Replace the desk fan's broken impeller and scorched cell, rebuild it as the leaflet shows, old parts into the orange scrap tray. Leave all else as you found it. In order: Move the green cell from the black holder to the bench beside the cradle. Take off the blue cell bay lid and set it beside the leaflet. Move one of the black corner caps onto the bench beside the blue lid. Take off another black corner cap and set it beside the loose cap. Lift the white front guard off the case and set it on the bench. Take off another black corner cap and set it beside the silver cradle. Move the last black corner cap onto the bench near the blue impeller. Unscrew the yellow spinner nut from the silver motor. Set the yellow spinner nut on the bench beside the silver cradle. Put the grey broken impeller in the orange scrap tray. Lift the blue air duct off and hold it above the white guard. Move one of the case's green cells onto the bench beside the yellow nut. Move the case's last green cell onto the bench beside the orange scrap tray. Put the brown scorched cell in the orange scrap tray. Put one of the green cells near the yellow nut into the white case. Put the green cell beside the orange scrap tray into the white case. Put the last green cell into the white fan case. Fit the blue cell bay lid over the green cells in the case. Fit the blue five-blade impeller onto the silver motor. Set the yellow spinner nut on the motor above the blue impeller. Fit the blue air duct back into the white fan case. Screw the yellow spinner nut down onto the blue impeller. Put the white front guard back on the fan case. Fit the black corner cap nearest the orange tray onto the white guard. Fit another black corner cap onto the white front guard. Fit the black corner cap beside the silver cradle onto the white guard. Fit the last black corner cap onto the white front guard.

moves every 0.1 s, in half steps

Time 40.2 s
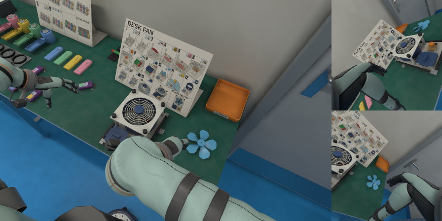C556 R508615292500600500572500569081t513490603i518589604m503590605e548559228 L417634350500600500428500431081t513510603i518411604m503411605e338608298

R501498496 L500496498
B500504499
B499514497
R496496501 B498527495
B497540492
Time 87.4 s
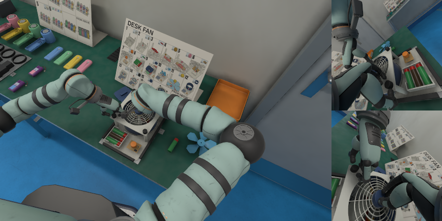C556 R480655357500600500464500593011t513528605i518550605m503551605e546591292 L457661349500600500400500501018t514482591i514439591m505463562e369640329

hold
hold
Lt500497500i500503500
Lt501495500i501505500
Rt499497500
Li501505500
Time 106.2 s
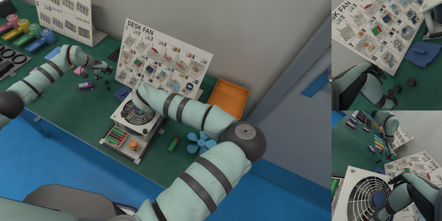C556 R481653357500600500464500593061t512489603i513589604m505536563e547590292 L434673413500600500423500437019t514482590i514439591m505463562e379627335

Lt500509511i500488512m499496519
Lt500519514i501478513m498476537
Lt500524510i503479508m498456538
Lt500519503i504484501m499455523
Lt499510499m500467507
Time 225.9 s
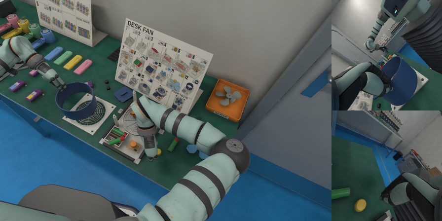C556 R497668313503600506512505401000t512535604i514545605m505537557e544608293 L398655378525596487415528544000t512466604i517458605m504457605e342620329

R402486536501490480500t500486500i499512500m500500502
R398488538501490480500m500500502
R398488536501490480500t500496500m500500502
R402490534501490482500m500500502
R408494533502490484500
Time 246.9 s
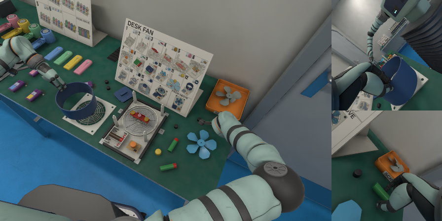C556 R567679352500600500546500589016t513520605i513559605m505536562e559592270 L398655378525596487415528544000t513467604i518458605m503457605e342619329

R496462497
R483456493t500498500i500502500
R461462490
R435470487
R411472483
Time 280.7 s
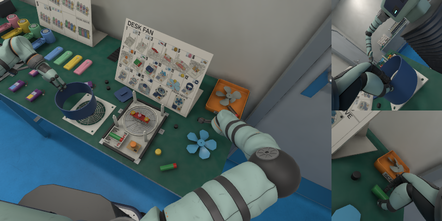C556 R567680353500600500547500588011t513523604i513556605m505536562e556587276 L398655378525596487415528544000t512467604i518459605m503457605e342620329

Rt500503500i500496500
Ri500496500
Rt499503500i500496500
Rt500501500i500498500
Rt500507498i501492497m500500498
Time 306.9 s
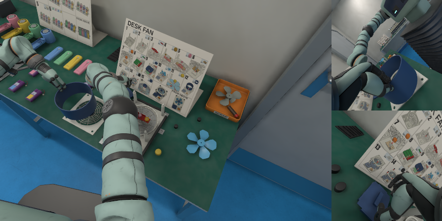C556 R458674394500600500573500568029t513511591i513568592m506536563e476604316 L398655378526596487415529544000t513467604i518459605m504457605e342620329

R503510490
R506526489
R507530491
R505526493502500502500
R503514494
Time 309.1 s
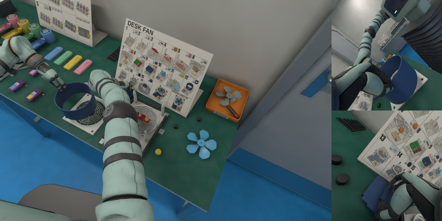C556 R459681393500600500573500568019t514517591i515560592m506536557e476608315 L398655378526596487415529544000t513467604i518459605m504457605e342620329

R501458492500502500500m500500497
R503444480500510500500
R501438464500518500500
R501428448500526500500
R501422434498534500500m500501499
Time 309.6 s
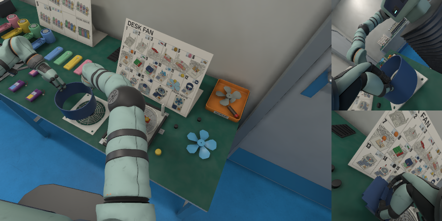C556 R459667386500600501581500558019t514517591i515560592m506536553e482592317 L398655378526596487415529544000t513467604i518459605m504457605e342620329

R501430421498542500500
R501446409498550500500
R500466401498556500500
R499484397496558501500e504484499
R499494395496560501500e512496500
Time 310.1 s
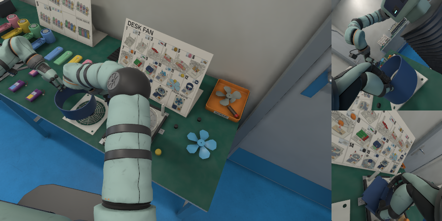C556 R458655365500600502598500521019t514517591i515560592m506537553e486577316 L398655378526596487415529544000t513467604i518459605m504457605e342620329

R499498393496560499500e514500500
R501498395496560499500e522506501
R500498399498558500500
R500504413498550500500
R500512431496540499500
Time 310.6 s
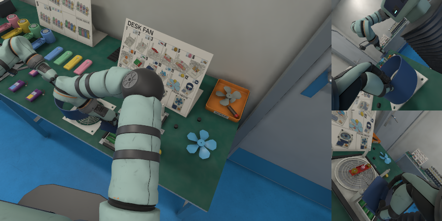C556 R457655336500600502593501464019t514517591i515560592m506537553e493578316 L398655378526596487415529544000t513467604i518459605m504457605e342620329

R500534458496524499500
R501554480
R501560492
R501556496
R503532496
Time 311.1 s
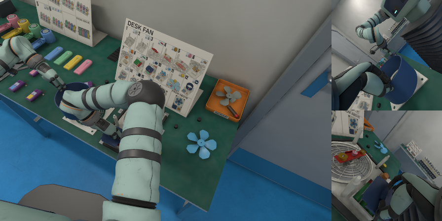C556 R457669330500600500589500454019t514517591i515560592m506537553e493589317 L398655378526596487415529544000t513467604i518459605m504457605e342620329

R503508496
hold
hold
hold
hold
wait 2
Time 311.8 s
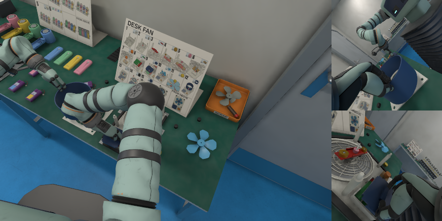C556 R457671330500600500589500454019t514517591i515560592m506537553e494590317 L398655378526596487415529544000t513467604i518459605m504457605e342620329

Rt503517493m500501500
R500498500
hold
hold
hold
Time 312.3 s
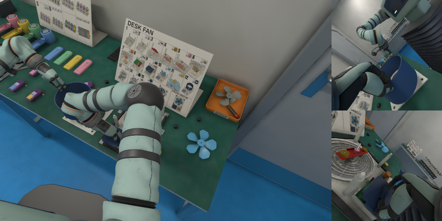C556 R457671331500600500589500454020t515517591i515560592m506538552e493591317 L398655378526596487415529544000t513467604i518459605m504457605e342620329

R507500507502502500500
R510502518502504500500
R510508518500504500500
R506510511
R503506505
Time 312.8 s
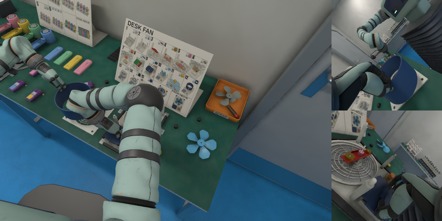C556 R459673334500600500588500452020t515517591i515560592m506538552e493592318 L398655378526596487415529544000t513467604i518459605m504457605e342620329

hold
R502502498
R502506498
R500506500
R500506498
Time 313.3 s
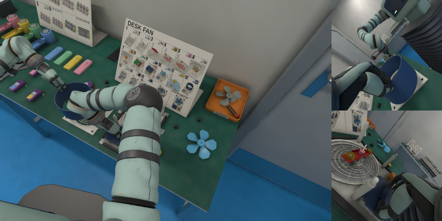C556 R459674334500600500588500452020t515517591i515561592m506538552e493593318 L398655378526596487415529544000t513467604i518459605m504457605e342620329

hold
hold
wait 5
R504502501
R504500503
hold
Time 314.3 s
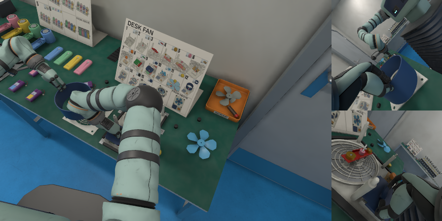C556 R459674335500600500588500452020t515517590i515561592m506538552e493593318 L398655378526596487415529544000t513467604i518459605m504457605e342620329

R500500502
R498500500
R496500497
R499500496
R501500494t500516495i502482492
hold
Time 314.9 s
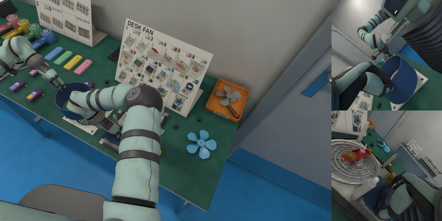C556 R458674335500600501588500452020t515518590i515561592m506538552e492593318 L398655378525596487415529544000t513467604i518459605m504457605e342620329

R503500494
R505500497
R506500499
R506500501
R502500500
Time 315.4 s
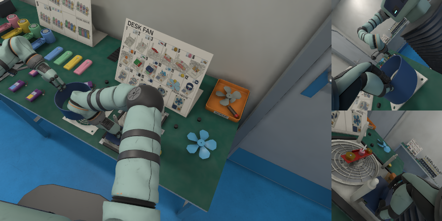C556 R459674335500600501588500452020t514517591i514561592m506538553e493593318 L398655378526596487415529544000t513467604i518459605m504457605e342620329

hold
R498500498
R499504496
R499506496 Li496532475
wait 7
R502502498
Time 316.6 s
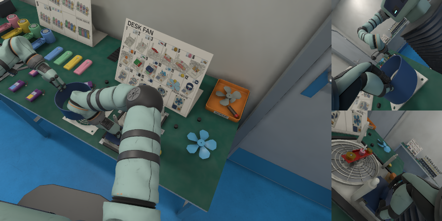C556 R459674335500600501588500452020t514517590i514561592m506538552e493593318 L398655378526596487415529544000t513467604i518459605m504457605e342620329

R504500501
R502500502
R498500502
R494500499
R494500497
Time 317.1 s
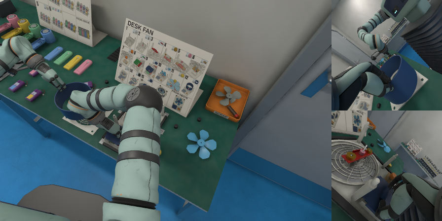C556 R459674335500600501588500452020t514517590i514561592m506538552e492593318 L398655378525596487415529544000t513467604i518459605m504457605e342620329

R497500493
R499500492
R503498492
R505498493
R507498497
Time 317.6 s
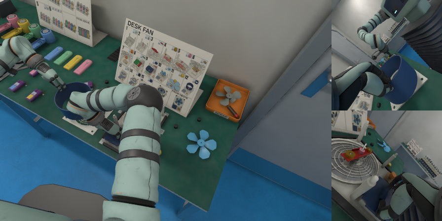C556 R458675334500600501588500452020t514517591i514561592m506538552e493593318 L398655378526596487415529544000t513467604i518459605m504457605e342620329

R508498501
R506498503
R502498502
R498498500
R496498497
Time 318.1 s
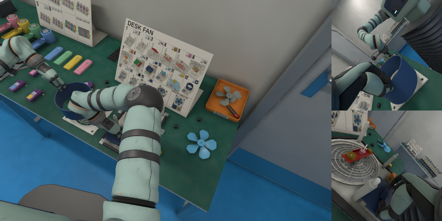C556 R459675335500600500588500452020t513517591i514560592m506538552e493593318 L398655378526596487415529544000t513467604i518459605m504457605e342620329

R499500496
R500502498
hold
hold
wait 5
R504500501
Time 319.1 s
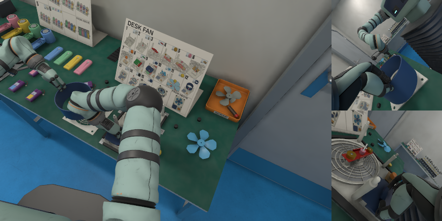C556 R459675335500600500588500452020t514517591i514560592m506538552e492593318 L398655378526596487415529544000t513467604i518459605m504457605e342620329

R506500503
R502500502
R498500502
R494500499
R494500497
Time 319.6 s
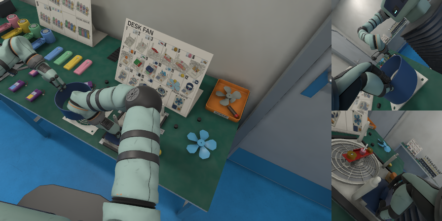C556 R459675335500600500588500452020t513517591i514561592m506538553e492593318 L398655378525596487415529544000t513467604i518459605m504457605e342620329

R495500493
R497500490e506512499
R501500490e508512499
R507500493e508506499
R508500497e504502501
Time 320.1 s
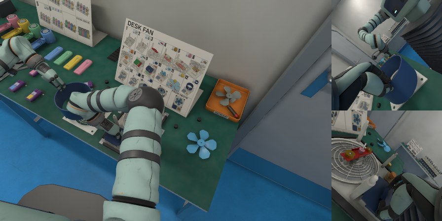C556 R459675334500600501588500452020t514517591i514560592m506538553e494594317 L398655378526596487415529544000t513467604i518459605m504457605e342620329

R510500501
R507500505
R505500507500502500500
R500500500
R497500495
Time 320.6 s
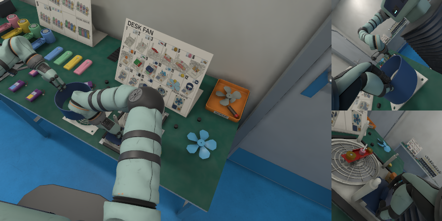C556 R459675335500600500587500451020t513517591i514560592m506538552e493594318 L398655378526596487415529544000t513467604i518459605m504457605e342620329

hold
hold
hold
hold
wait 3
R500494498
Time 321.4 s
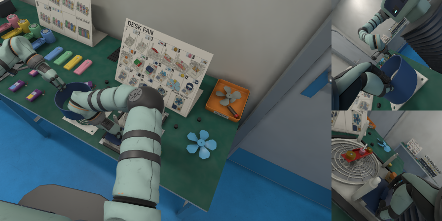C556 R459675335500600500587500451020t513517591i514560592m506538552e493594318 L398655378526596487415529544000t513467604i518459605m504457605e342620329

R501486496
R497482492
R494484485
R493486481
R493488479
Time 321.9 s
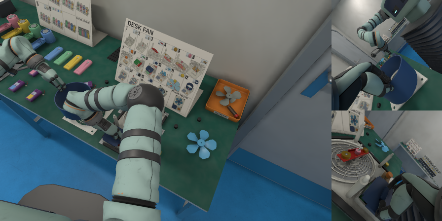C556 R457671332500600501587500451020t514517591i514560592m506538553e493592318 L398655378526596487415529544000t513467604i518459605m504457605e342620329

R496492483
hold
hold
hold
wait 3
R505498505502498500500
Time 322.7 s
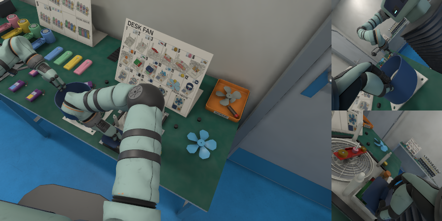C556 R457671331500600500587500451020t514517591i514560592m506538552e494592317 L398655378526596487415529544000t513467604i518459605m504457605e342620329

R508502513504498501500
R508506511504498499500
R507510507504498499500
R504506503
hold
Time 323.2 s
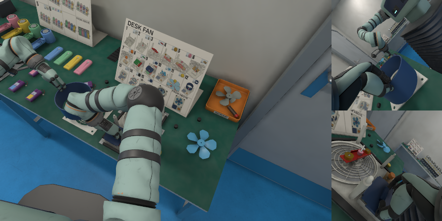C556 R458673334500600503588501453020t514517591i514560592m506538552e493592318 L398655378526596487415529544000t513467604i518459605m504457605e342620329

R501500496
R501504496
R502506498
R502506498
hold
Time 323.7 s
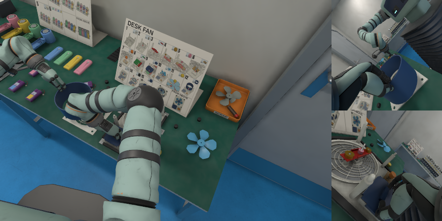C556 R458674334501600503588501453020t514517591i514560591m506538553e493593318 L398655378526596487415529544000t513467604i518459605m504457605e342620329

hold
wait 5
R504500501
hold
R502500500
R500500502
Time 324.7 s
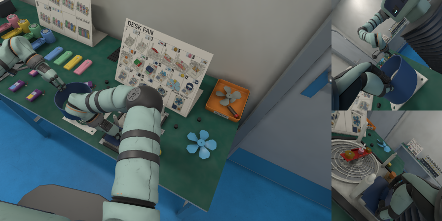C556 R458675334501600503588501453020t514516591i514560591m506538552e493593318 L398655378526596487415529544000t513467604i518459605m504457605e342620329

R498500500
R498500498
R499500494t502518493
R501500492
R505500493
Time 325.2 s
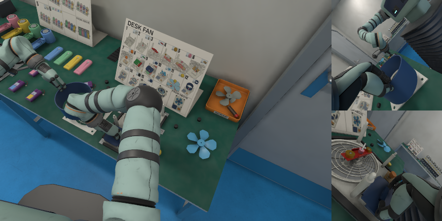C556 R458675333501600503588501453020t514516591i514560591m506538552e492593318 L398655378526596487415529544000t513467604i518459605m504457605e342620329

hold
R507500497
R506500499
R504500501
R502498502
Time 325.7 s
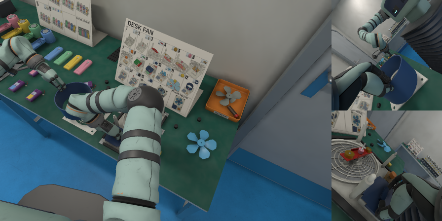C556 R458675333501600503588501453020t514517591i514560591m506538552e493594318 L398655378526596487415529544000t513467604i518459605m504457605e342620329

hold
R498498498
hold
hold
hold
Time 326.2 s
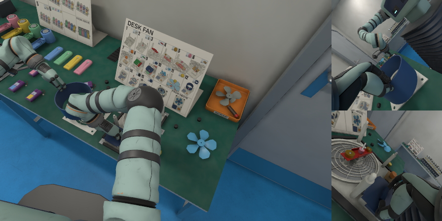C556 R458675334501600503588501453020t514517591i514560592m506538552e493594318 L398655378526596487415529544000t513467604i518459605m504457605e342620329

R500502498
R500506498
R502508498
R502510498
R502510498
